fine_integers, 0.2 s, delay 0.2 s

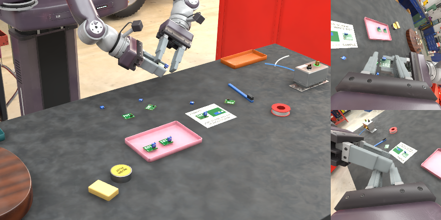R 550 1 974, 46 71 -54, 80 -59 -10, 24. L 563 12 994, 44 -72 -54, -45 -70 56, 44. Camera 1608 -882 1585, -67 57 -48, 64 77 2
54962,64,97398,-21533,-10091,-11065,2393,56318,1164,99415,22251,-3215,7944,4396

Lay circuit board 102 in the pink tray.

54964,91,97369,-21218,-11380,-11563,14,56203,1141,99321,22355,-3259,7898,396
